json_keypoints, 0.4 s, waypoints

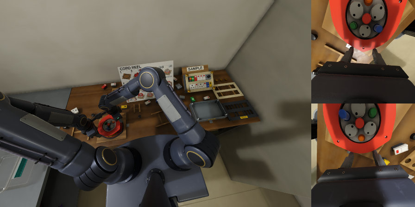R 367 209 874, 0 -1 -100, 87 50 0, 59. L 285 351 874, 0 1 -100, -86 -50 0, 58. Base. Camera 39 -8 1589, 49 -8 -87, -16 -99 0
{"right": {"points": [366.9, 210.3, 993.6, 333.2, 189.4, 873.7, 401.2, 228.7, 873.5]}, "left": {"points": [284.7, 350.9, 993.8, 251.0, 331.9, 873.8, 318.3, 371.1, 873.9]}, "base": [0.0, 0.0, 0.000]}

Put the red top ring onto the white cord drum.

{"right": {"points": [366.0, 211.5, 988.0, 331.5, 191.8, 868.1, 399.4, 231.0, 867.8]}, "left": {"points": [285.4, 349.2, 987.7, 252.5, 330.0, 867.4, 319.8, 368.7, 867.9]}, "base": [0.0, -0.1, 0.000]}
